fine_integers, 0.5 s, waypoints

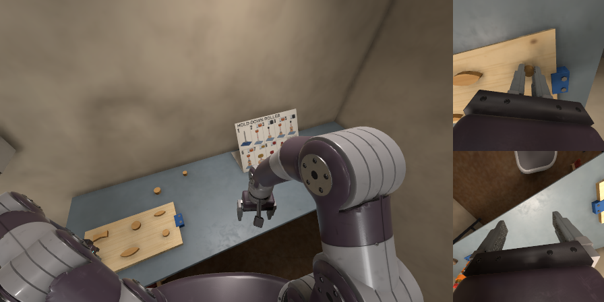R 329 -118 248, 0 0 -100, 0 100 0, 94. L 269 516 34, 0 0 -100, 6 100 0, 19. Base. Camera 22 -6 861, 72 -3 -69, -5 -100 0
32883,-11840,24826,2,-31409,-15,9400,26947,51622,3412,960,31374,44,1859,0,0,0

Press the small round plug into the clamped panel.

32947,-11683,24824,1,-31403,1,9400,26889,51565,2791,982,31392,-39,0,6,10,2
